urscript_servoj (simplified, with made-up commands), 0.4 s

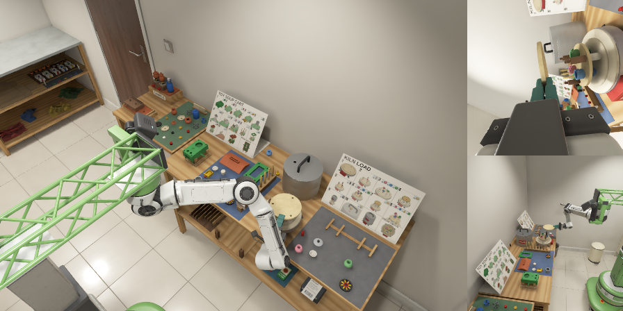R joints 39 93 145 81 -51 -112 -60, 765 -327 1017, 94 34 0, 0 0 -100, 7. Torso joints 521. Base. Camera 5 -785 2305, 51 49 -71, 67 -74 -4
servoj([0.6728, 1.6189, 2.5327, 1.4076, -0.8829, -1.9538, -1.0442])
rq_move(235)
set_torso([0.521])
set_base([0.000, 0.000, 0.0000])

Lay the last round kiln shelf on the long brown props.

servoj([0.5400, 1.5583, 2.5621, 1.3915, -0.7472, -1.8941, -1.0524])
rq_move(255)
set_torso([0.526])
set_base([0.000, 0.000, -0.0001])
